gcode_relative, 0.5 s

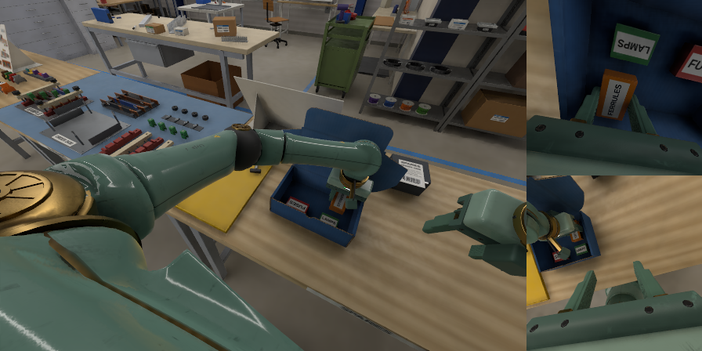R 407 -117 1120, 34 14 -93, 5 -99 -13, 60. L 559 68 898, 13 2 -99, -11 99 0, 43. Base. Head 36 48. Camera 113 47 1424, 54 40 -74, 59 -81 0

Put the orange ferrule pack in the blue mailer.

T2 G91 G1 X-0.4 Y-0.1 Z-23.9 A0.0 B0.2 C0.0 S54.0
